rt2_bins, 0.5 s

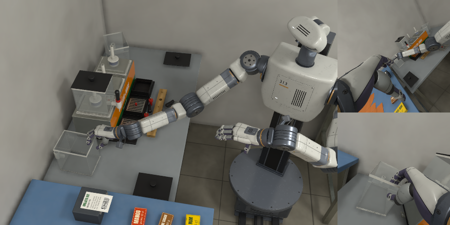R 684 -708 148, 32 -42 -85, 17 -86 49, 30, tips 15 24 125, 24 69 126, 6 69 126, -10 40 66, -21 39 59. L 573 -88 458, 0 -36 -93, 0 93 -36, 96, tips 15 12 123, 21 -106 124, 4 -106 125, -13 -107 122, -28 -104 102. Base. Camera 1433 153 1527, -59 -35 -73, -52 85 1

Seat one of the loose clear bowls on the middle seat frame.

0 128 128 124 128 128 128 203 128 133 128 128 123 128 128 123 128 128 128 128 128 128 128 128 128 128 128 128 128 0 128 128 128 128 128 128 128 128 128 128 128 128 128 128 128 128 128 128
